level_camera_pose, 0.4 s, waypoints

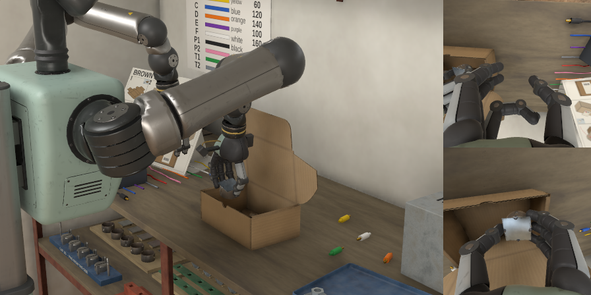R 15 630 1712, -6 98 19, -52 -20 83, 44, tips 0 -31 144, 23 24 146, 0 31 147, -23 24 146. L -119 555 1816, 13 99 8, -53 0 85, 44, tips 0 30 147, 23 -31 146, 0 -31 147, -23 23 93. Base. Camera 1591, 0 30 96, 100 1 0
R504658678494598519448480583044t500500500i500500500m500500500r500500500 L470639704513599508447500585044t500500500i500500500m500500500r500500500 B500500500

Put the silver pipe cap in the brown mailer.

R504671681494598519445481581029t500514496i500495499m500489498r500496499 L470639704514599508447500585044r500500501
